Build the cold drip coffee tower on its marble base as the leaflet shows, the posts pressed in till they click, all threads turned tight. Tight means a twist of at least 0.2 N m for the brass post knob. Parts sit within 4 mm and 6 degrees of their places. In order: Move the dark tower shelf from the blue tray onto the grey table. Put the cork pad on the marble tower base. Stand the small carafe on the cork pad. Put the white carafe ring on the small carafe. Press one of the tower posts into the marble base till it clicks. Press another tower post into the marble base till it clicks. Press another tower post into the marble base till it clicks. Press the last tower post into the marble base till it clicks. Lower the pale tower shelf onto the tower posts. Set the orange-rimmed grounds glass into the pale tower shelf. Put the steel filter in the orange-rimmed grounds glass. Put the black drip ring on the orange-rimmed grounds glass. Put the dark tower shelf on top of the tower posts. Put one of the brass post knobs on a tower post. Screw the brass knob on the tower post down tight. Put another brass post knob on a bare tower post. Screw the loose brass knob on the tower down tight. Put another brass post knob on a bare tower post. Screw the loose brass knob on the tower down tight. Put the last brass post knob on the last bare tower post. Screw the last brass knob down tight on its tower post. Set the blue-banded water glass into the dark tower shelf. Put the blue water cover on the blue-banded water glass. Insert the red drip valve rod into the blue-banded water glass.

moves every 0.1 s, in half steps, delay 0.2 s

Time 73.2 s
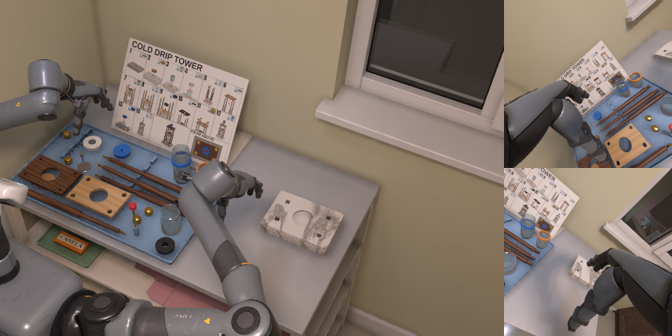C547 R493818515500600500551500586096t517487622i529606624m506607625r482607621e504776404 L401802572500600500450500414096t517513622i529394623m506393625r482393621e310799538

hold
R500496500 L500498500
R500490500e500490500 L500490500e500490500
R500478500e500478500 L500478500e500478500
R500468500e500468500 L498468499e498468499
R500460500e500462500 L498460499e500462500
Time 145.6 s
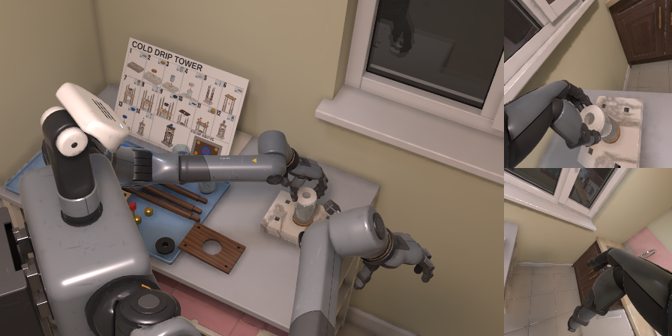C547 R566763428500600500591500541096t517487622i529606623m506607625r482607621e510721332 L543854556500600500406500467047t516486624i526423625m506422624r486457557e434799525

L500504500
hold
L500502500
L502502501
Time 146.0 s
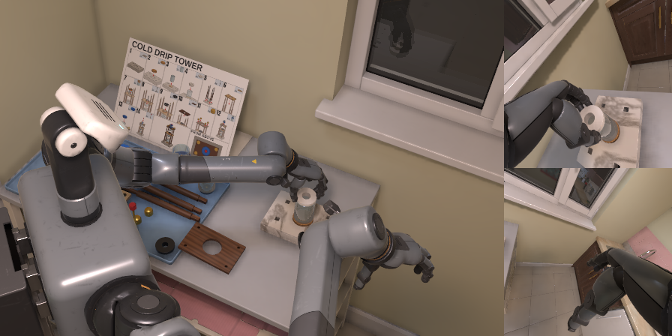C547 R566763428500600500591500541096t517487622i529606623m506607625r482607621e510721332 L543854556500600500406500467047t516486624i526423625m506422624r486457557e434799525

L504502502
L503502503
L498502506
L494502504
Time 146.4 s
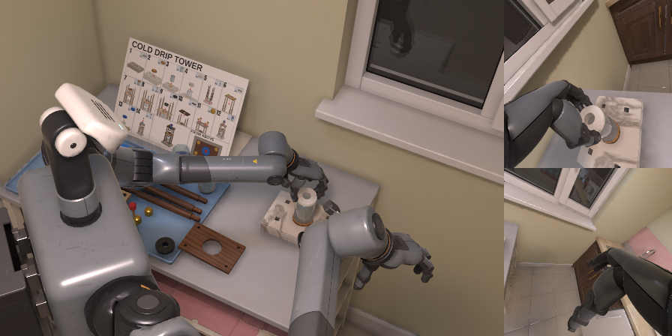C547 R566763428500600500591500541096t517487622i529606623m506607625r482607621e510721332 L544854556500600500406500467047t516486624i526423625m506422624r486457557e435799525

L494502500
L494502498
L495502496
L500502496
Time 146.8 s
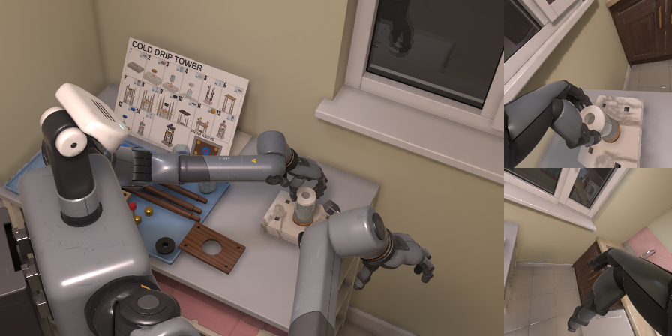C547 R566763428500600500591500541096t517487622i529606623m506607625r482607621e510721332 L543854556500600500406500467047t516486624i526423625m506422624r486457557e433799525

L502502494
L506502496t504473495m500512498
L507502499
L507498505
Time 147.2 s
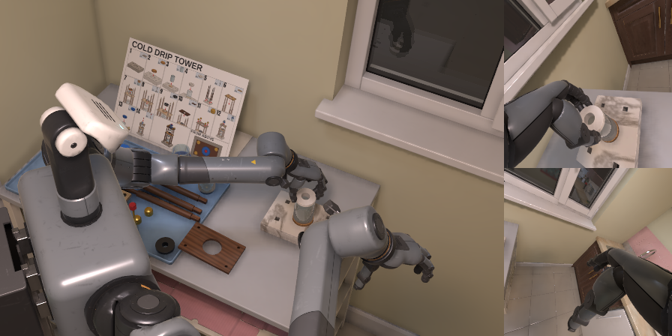C547 R566763428500600500591500541096t517487622i529606623m506607625r482607621e510721332 L543854555500600500406500467047t516486624i526423625m506422624r486457557e434800525

L502498505
L497498503
L495498502
L496498500
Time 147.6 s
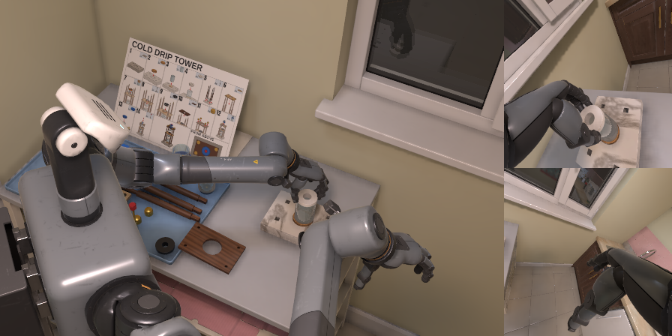C547 R566763428500600500591500541096t517487622i529606623m506607625r482607621e510721332 L543854556500600500406500467047t516486624i526423625m506422625r486457557e435799525

hold
hold
L500502500t503479497i499510499m500509498
L500504500t501493500i500504500m500503500
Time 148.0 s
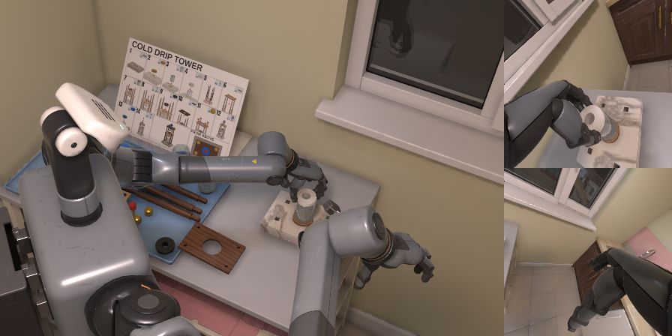C547 R566763428500600500591500541096t517487622i529606623m506607625r482607621e510721332 L543854556500600500406500467047t516486624i526423625m506422625r486457557e434799525

L500504500t500501500i500499500m500499500
L500498500t500501500i500499500m500499500
L500486500t500501500i500498500m500498500
L500472500t500502500i500498500m500498500
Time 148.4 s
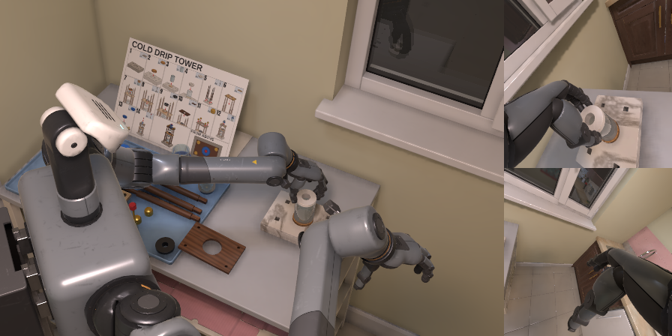C547 R566763428500600500591500541096t517487622i529606623m506607625r482607621e510721332 L543855556500600500406500467051t517488624i526421625m506420625r486457557e434799525

L498466499t500505500i501494500m500495500r500501501
L498468499t500509500i501490500m500490500r500501505
L500482500i501490500m500491500
Lr500501505
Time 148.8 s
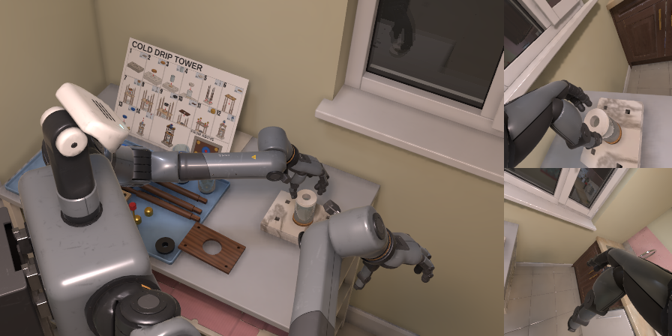C547 R566763428500600500591500541096t517487622i529606623m506607625r482607621e510721332 L543848556500600500406500467065t516495624i527413625m506413625r487458559e433799526

L500500500i500498500r500501505
hold
Lr500501503
Lt500501500i500498500m500499500r500501503
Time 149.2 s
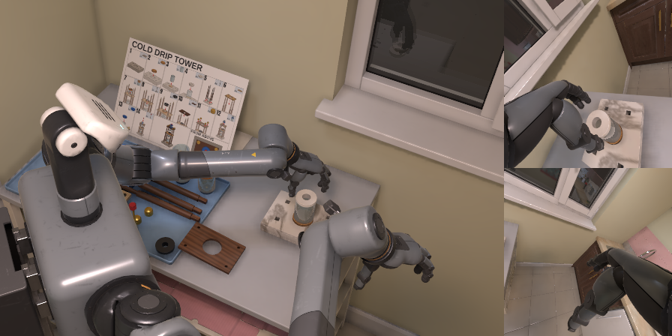C547 R566763428500600500591500541096t517487622i529606623m506607625r482607621e510721332 L543847556500600500406500467072t516498624i528409625m506409625r487459565e433799527

Lt500506500i501493500m500495500r501502514
Lt500511499i501489500m500489500r500490539
Lt501513498i501490499m500486499r497454553
Li501492498m500488499r495435540
Lr495443516
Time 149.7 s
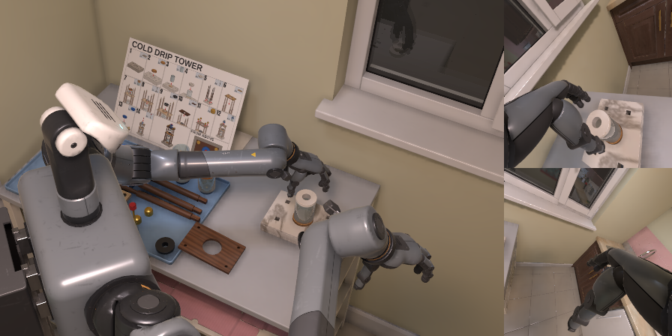C547 R566763428500600500591500541096t517487622i529606623m506607625r482607621e510721332 L543847556500600500406500467092t516508623i529398625m506399625r487451605e433799527

Lr498476501
Lt500501500r499490498
hold
L497498501t500490502i500502500m500505500r500501499
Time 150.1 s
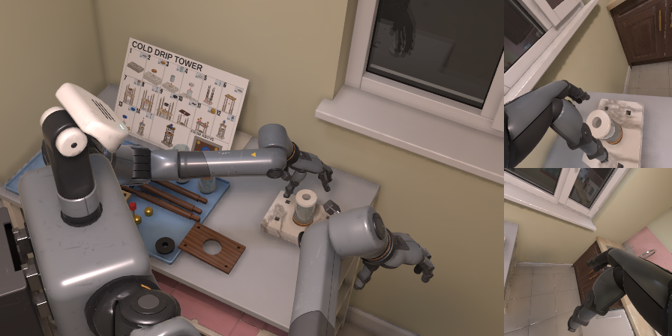C547 R566763428500600500591500541096t517487622i529606623m506607625r482607621e510721332 L543847556500600500406500467096t517512622i529398625m506393624r482397622e433799527

L488496504500498500500t500489502i499508500m500510500r501509500
L475492509500494500500t500490501i499510499m500513500r501512500
L456484517500492500500t500490500i499507499m500513500r501512500
L439480523499490502500t500489500i499507499m500513500r501511500
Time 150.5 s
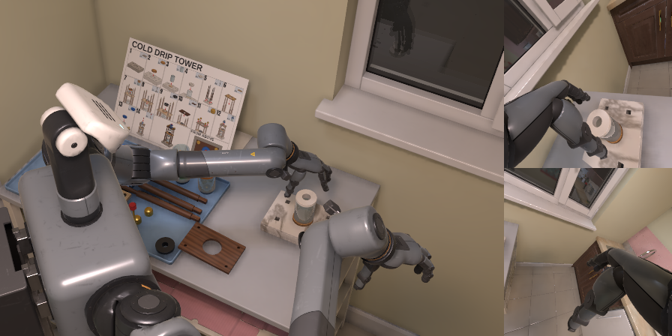C547 R566763428500600500591500541096t517487622i529606623m506607625r482607621e510721332 L542847556500600500406500466085t517504624i528405626m506400624r483401621e431799527

L421474530499486502500t500488500i499510500m500512500r501512500
L411472533499484502500t500487500i499511500m500512500r501512500
L407470533500484504500t499489500i499511500m500512500r501512500
L407470533500484504500t499490500i499512500m500512500r501512500
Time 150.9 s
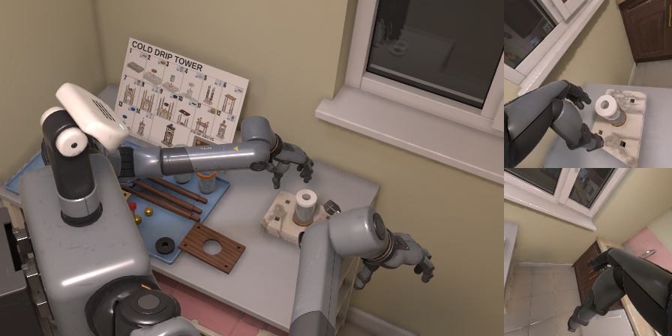C547 R566763428500600500591500541096t517487622i529606623m506607625r482607621e510721332 L525841563500600500410500456055t517489624i527418625m506417624r484417621e416800529

L407472533499484502500t500491500i499512500m500512500r501512500
L406474535499482502500t500491500i499506500m500505500r500505500
L406482535498482504500t500496500i499506500m500505500r500505500
L404490534498484504500t500496500i500503500m500503500
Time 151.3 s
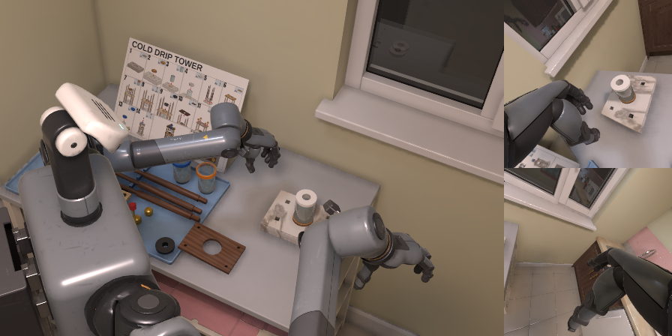C547 R566763428500600500591500541096t517487622i529606623m506607625r482607621e510721332 L504835570498600500417498445030t517478624i526431625m506431624r485431621e400798529

L402498533500484504500t500499499m500501500e428482486
L403504536500484504500t501491498i500505499m500502500
L403506536501482503500t500499500i500501500m500499500
L403510536499482502500t500494499i500503499m500502500
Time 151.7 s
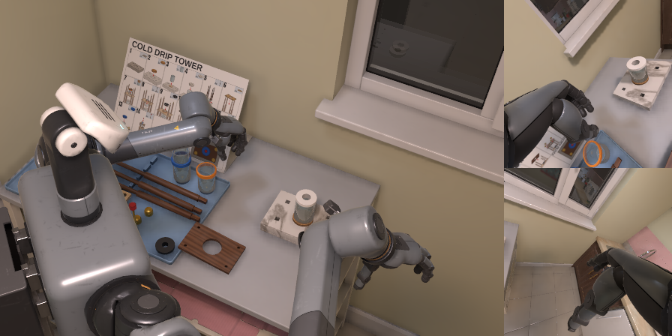C547 R566763428500600500591500541096t517487622i529606623m506607625r482607621e510721332 L485834576496600499423497436024t517474623i525434625m506433624r486433621e384795525

L404510534499484502500t500502501i500498500m500501500
L401510535500484504500m500501500
L401508535500484504500
L404508534501482503500
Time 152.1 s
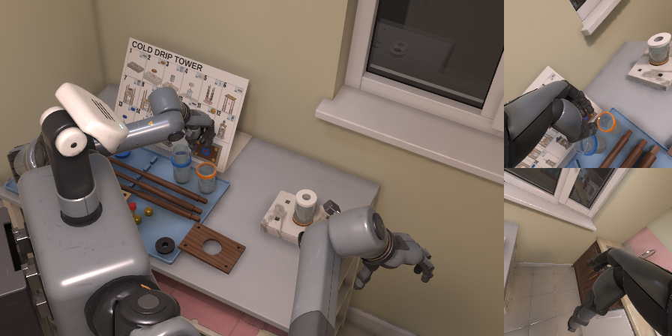C547 R566763428500600500591500541096t517487622i529606623m506607625r482607621e510721332 L464835584496600498432496427019t517471623i525435624m506434624r486433621e372792518

L404512534499482502500
L409516532499484502500
L424528527500486504500
L442544521501486503500
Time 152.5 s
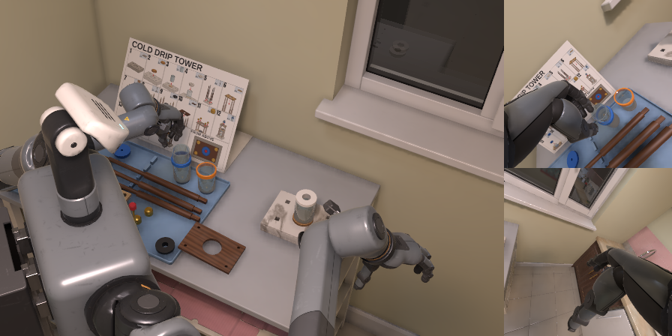C547 R566763428500600500591500541096t517487622i529606623m506607625r482607621e510721332 L443837592494600498442495419021t517472624i525434624m506434624r486433621e364789512

L462566515499488502500
L480582507499490502500
L495592502501492503500
L500596500502492501500
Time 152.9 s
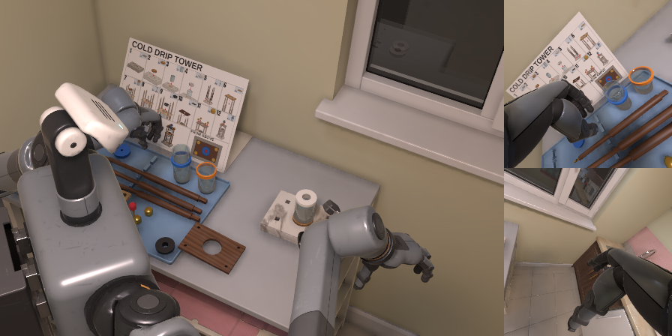C547 R566763428500600500591500541096t517487622i529606623m506607625r482607621e510721332 L431851596493600496451493413021t517472624i525434624m506434624r486433621e365792508

L503584499502494501500
L503566499502494501500
L501544498
L501526498500498500500
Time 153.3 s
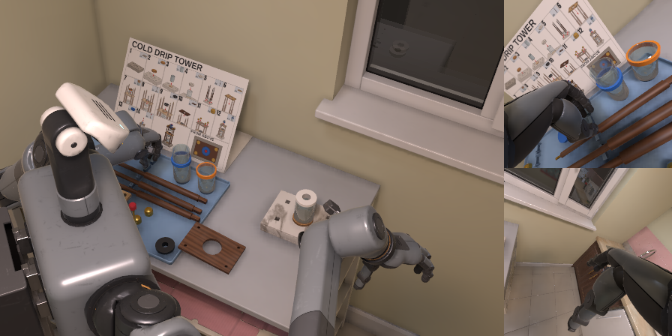C547 R566763428500600500591500541096t517487622i529606623m506607625r482607621e510721332 L431868596492600497455493411021t517472624i525434624m506434624r486433621e372799505

L500510500
hold
hold
L500500500
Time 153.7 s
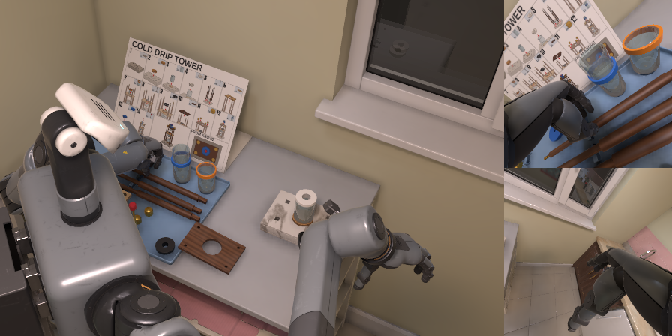C547 R566763428500600500591500541096t517487622i529606623m506607625r482607621e510721332 L431873596492600497456494410021t517472624i525434624m506434624r486433621e373801505

L500502500
L500510496
L500518494
L500524496
L499526497500502500500
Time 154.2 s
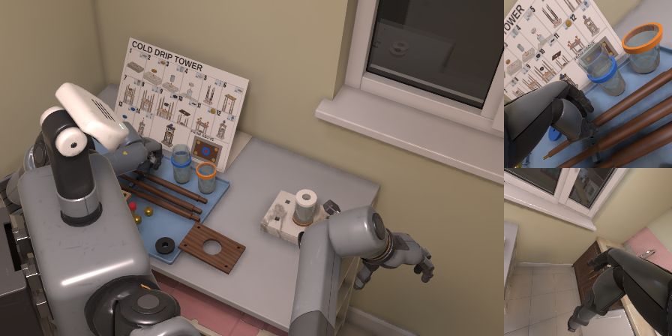C547 R566763428500600500591500541096t517487622i529606623m506607625r482607621e510721332 L431875595492600497456493410021t517472624i525434624m506434624r486433621e374801504

L501520498
L500512500
hold
L500500500
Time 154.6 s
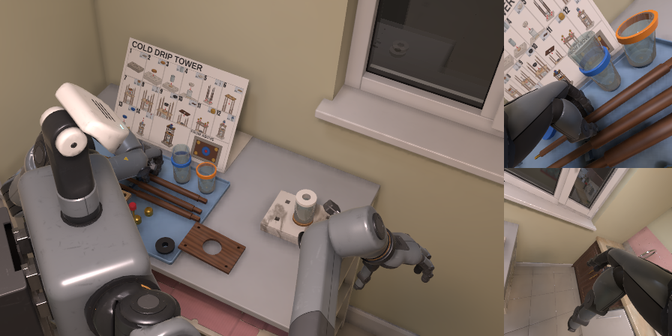C547 R566763428500600500591500541096t517487622i529606623m506607625r482607621e510721332 L431879595492600497456493411021t517472624i525434624m506434624r486433621e375802504

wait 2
Lt500496500i500503500m500504500r500504500
Lt500495500i500504500m500505500r500505500
Lt500495500i500504500r500506500
Lt499500500m500499500r501506500
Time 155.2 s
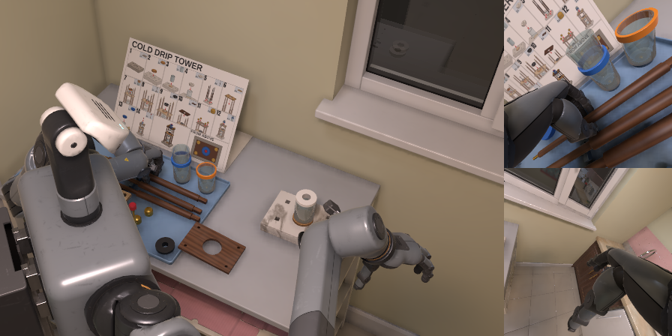C547 R566763428500600500591500541096t517487622i529606623m506607625r482607621e510721332 L431880595492600497456493411017t517470624i525436625m506436625r486436621e376802504

Lt501488496i500505498m500503498
Lt503473489i499513495m500508496
Lt505461481i498520492m500512495r501506497
Li498522491m500512495
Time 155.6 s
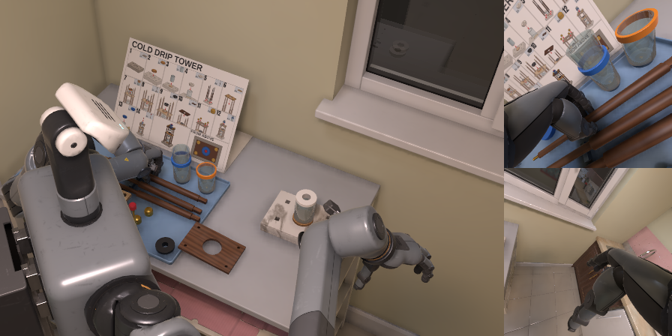C547 R566763428500600500591500541096t517487622i529606623m506607625r482607621e510721332 L431880595492600497456493411014t517468623i525437624m506437624r486441622e376802504

L500498500m500513495r501507497
L500492500r500505498
L500482500
L500464500502502501500
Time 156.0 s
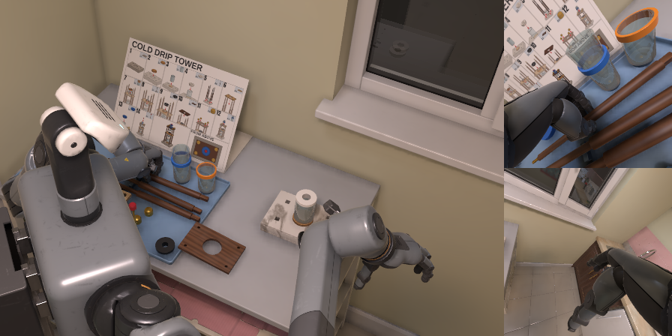C547 R566763428500600500591500541096t517487622i529606623m506607625r482607621e510721332 L431879595492600497456493411013t517467623i525437624m506437624r486442621e375802504

L500444500506504502500
L499424497509506504500e464476498
L502410496512510503500
L511406494514512503500
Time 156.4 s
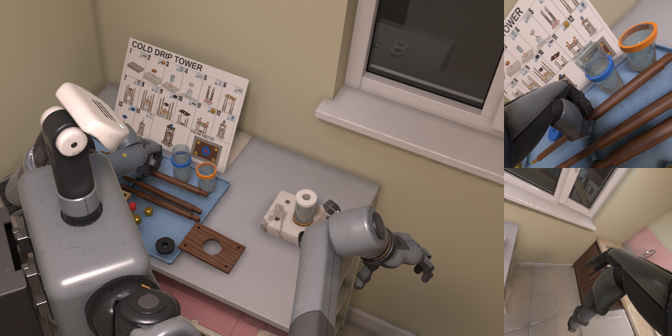C547 R566763428500600500591500541096t517487622i529606623m506607625r482607621e510721332 L431868595490600501453496412013t517467623i525437624m506437624r486442621e370799504

L526412489515514506500
L545426484519516508500
L562438480521516506500
L580450474525518508500
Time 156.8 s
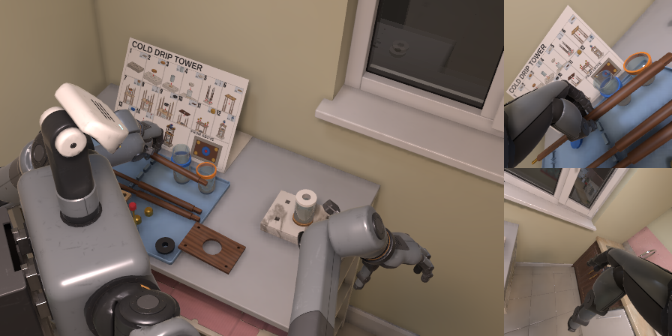C547 R566763428500600500591500541096t517487622i529606623m506607625r482607621e510721332 L435850593488598512445504416013t517467623i525437624m506437624r486442621e365795503

L588458469527520509500
L591460468525522508500
L591460468525522508500
L593460469527522509500
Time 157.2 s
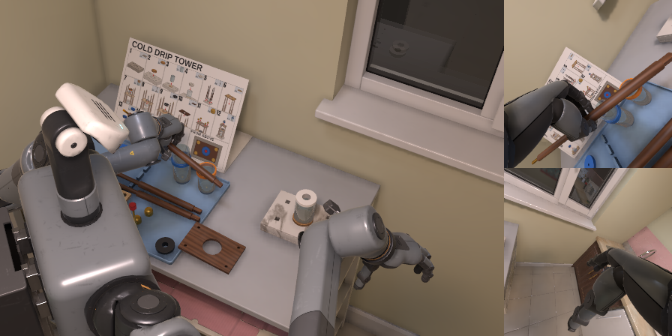C547 R566763428500600500591500541096t517487622i529606623m506607625r482607621e510721332 L452840588485593533433515427013t517467623i525437624m506437624r486442621e370799504

L593460467527522507500
L591460468526522506500
L593460469527522509500e545508533
L590462470527522509500
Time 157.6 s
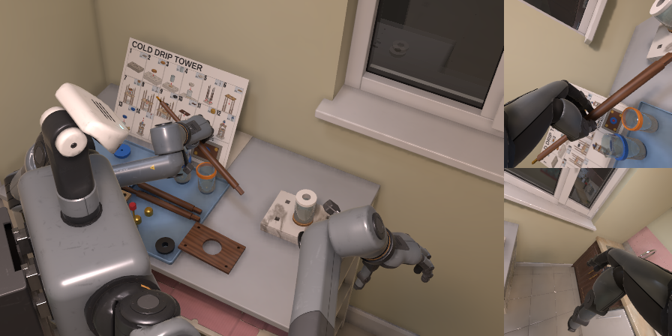C547 R566763428500600500591500541096t517487622i529606623m506607625r482607621e510721332 L475829581487582556420524445013t517467623i525437624m506437624r486442621e379803509

L591462468525522508500
L590462470525522508500
L590462470527522507500
L591462468527522507500
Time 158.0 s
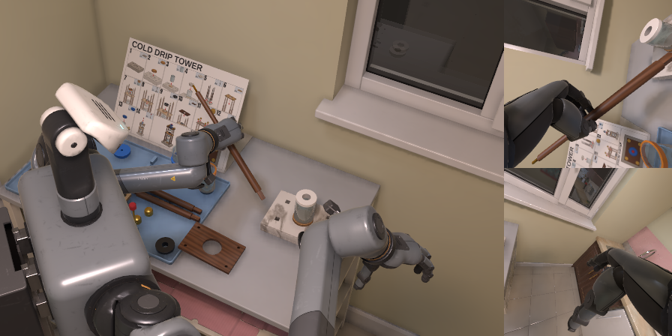C547 R566763428500600500591500541096t517487622i529606623m506607625r482607621e510721332 L496820575492568573411527465013t517467623i525437624m506437624r486442621e391804516

L591460468525522508500
L588460469525522508500
L588462469525522508500
L590462470527522509500e565488526
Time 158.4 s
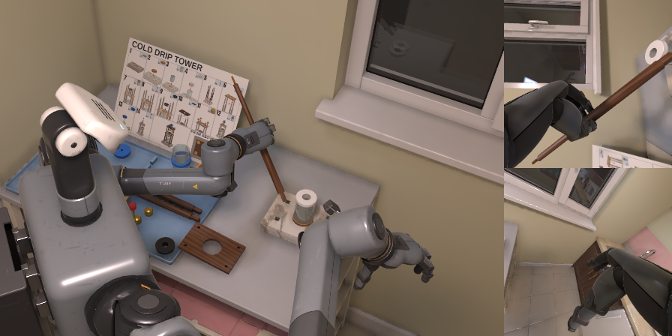C547 R566763428500600500591500541096t517487622i529606623m506607625r482607621e510721332 L513812569500554584405527483013t517467623i525437624m506437624r486442621e404804522

L590462470527522507500e565484526
L589462472526522506500
L590462470525522508500
L588462469527524509500
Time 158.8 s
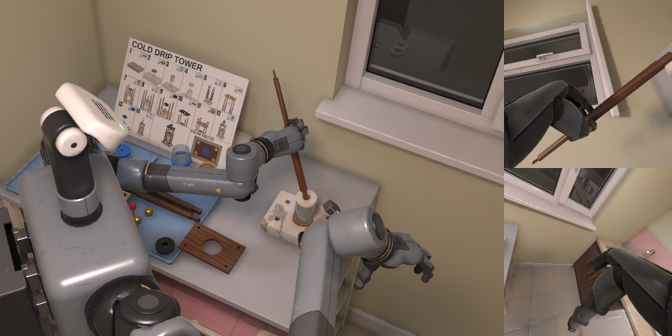C547 R566763428500600500591500541096t517487622i529606623m506607625r482607621e510721332 L536803562513534593402521506013t517467623i525437624m506437624r486442621e419801527

L583468471525522508500
L572488477523520507500
L557514482521520506500
L535546488517518505500
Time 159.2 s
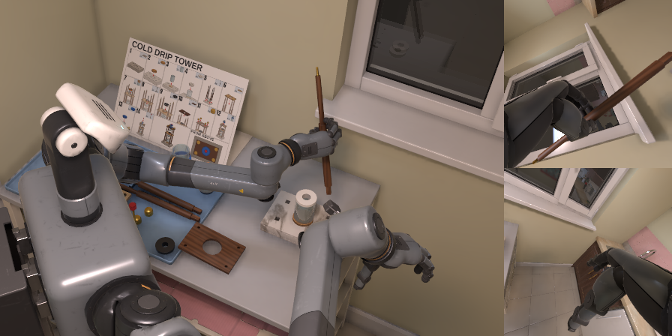C547 R566763428500600500591500541096t517487622i529606623m506607625r482607621e510721332 L555796556526516595404512524013t517467623i525437624m506437624r486442621e432797529

L517570494516514504500
L505592498513512505500
L500598500511512505500e498502499
L500588500510510502500e501498503
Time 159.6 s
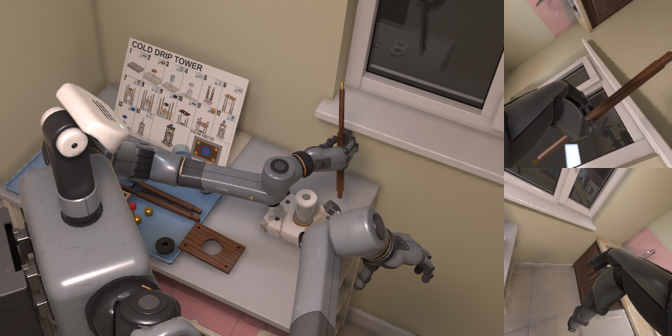C547 R566763428500600500591500541096t517487622i529606623m506607625r482607621e510721332 L560807555535506594406505534013t517467623i525437624m506437624r486442621e434798527

L500568500508508501500e506496500
L498548499506506502500
L498528499
L500512500501502503500t505465483i498523490m500513494r500504499
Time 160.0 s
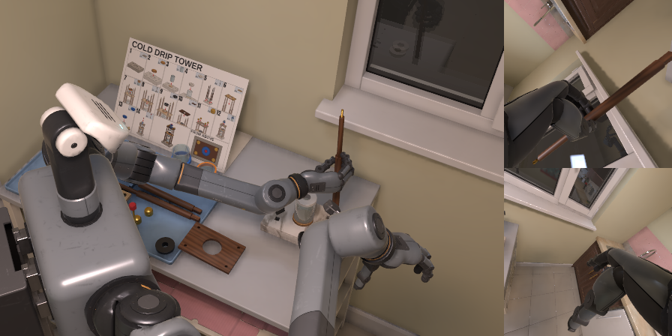C547 R566763428500600500591500541096t517487622i529606623m506607625r482607621e510721332 L560825555541500591409500541013t517467623i525437624m506437624r486442621e435797527

L500502500
hold
hold
L499514502503498503500
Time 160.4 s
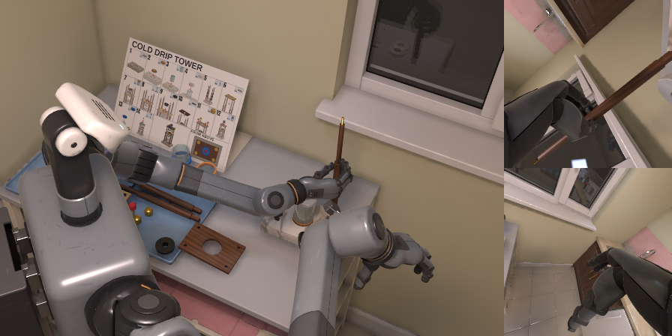C547 R566763428500600500591500541096t517487622i529606623m506607625r482607621e510721332 L560827555542500591409499542013t517467623i525437624m506437624r486442621e435797528

L499526502508496507500
L500518500506498507500
hold
hold
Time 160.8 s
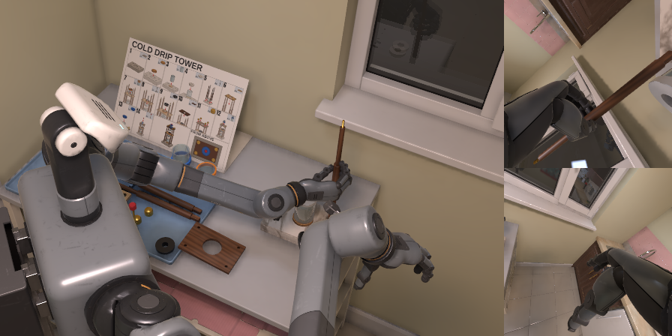C547 R566763428500600500591500541096t517487622i529606623m506607625r482607621e510721332 L560830555540498592409494540013t517467623i525437624m506437624r486442621e437798526

hold
L498502499
L498508499
L500512500
L500510500
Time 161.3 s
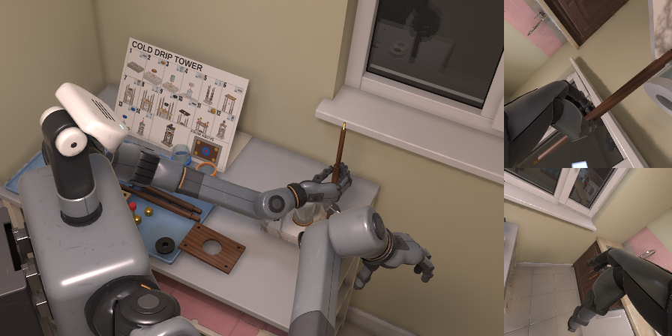C547 R566763428500600500591500541096t517487622i529606623m506607625r482607621e510721332 L560831555540498591409494540013t517467623i525437624m506437624r486442621e437798526

L500510500
L498510499
L500510500
L500512500
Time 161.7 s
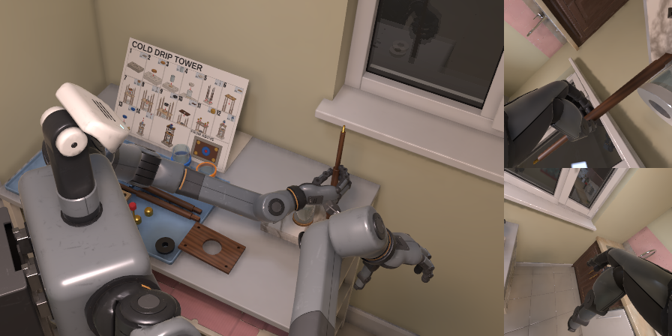C547 R566763428500600500591500541096t517487622i529606623m506607625r482607621e510721332 L560833555540498591409494540013t517467623i525437624m506437624r486442621e437798526

L500510500
L500510500
L500510500
L501510498
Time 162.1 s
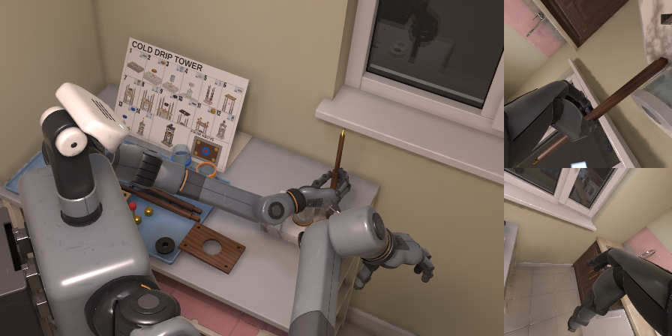C547 R566763428500600500591500541096t517487622i529606623m506607625r482607621e510721332 L560836555540498592409494540013t517467623i525437624m506437624r486442621e438798525

L500510500
L498510499
L500500500
hold
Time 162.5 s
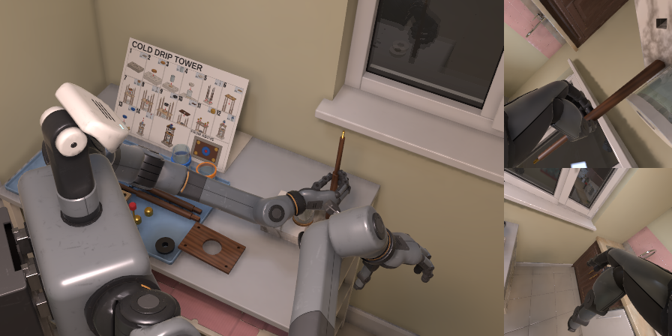C547 R566763428500600500591500541096t517487622i529606623m506607625r482607621e510721332 L560837555540498592409494540013t517467623i525437624m506437624r486442621e439798524

hold
L500500500
hold
hold
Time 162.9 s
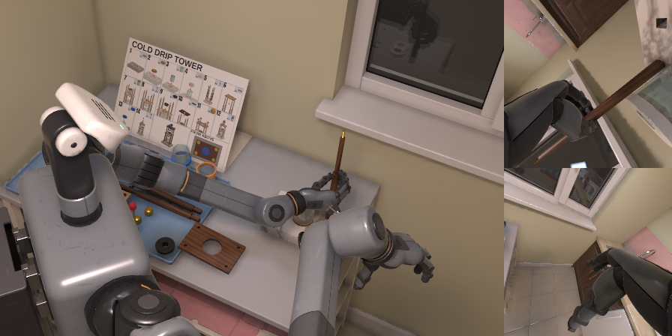C547 R566763428500600500591500541096t517487622i529606623m506607625r482607621e510721332 L560837555540498592409494540013t517467623i525437624m506437624r486442621e439798525

L498508499
L500516500
L500524500
L498528499
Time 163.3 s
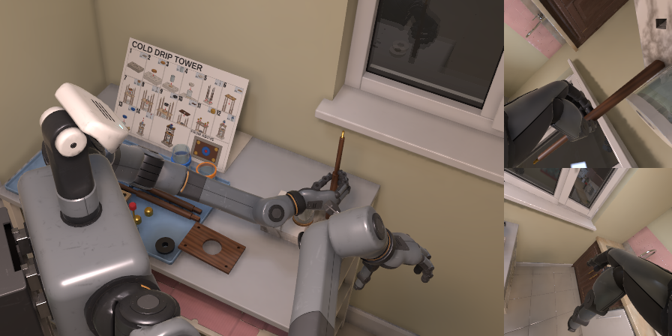C547 R566763428500600500591500541096t517487622i529606623m506607625r482607621e510721332 L560837555540498592409494540013t517467623i525437624m506437624r486442621e440798524

L498528499
hold
L498514499t507463481i498521491m500512495r500505498
L497506501
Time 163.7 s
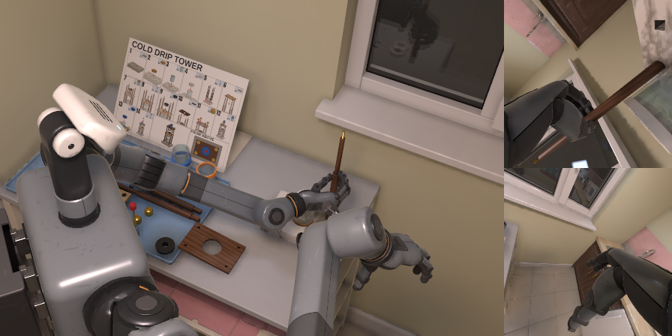C547 R565762428500600501591500541096t517487622i529606623m506607625r482607621e510721332 L560839555540497592408495540013t514467623i525437624m506437624r486442621e441798524

L497498501
L498492499
L498492499
L498492499
